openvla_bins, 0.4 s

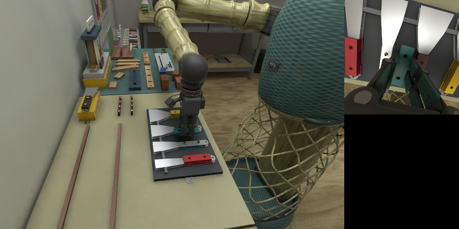R 53 49 719, -5 80 59, -10 -59 80, 25. Base. Camera 523, 4 -81 -59

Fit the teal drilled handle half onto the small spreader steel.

142 147 110 129 119 121 40 128 128 128
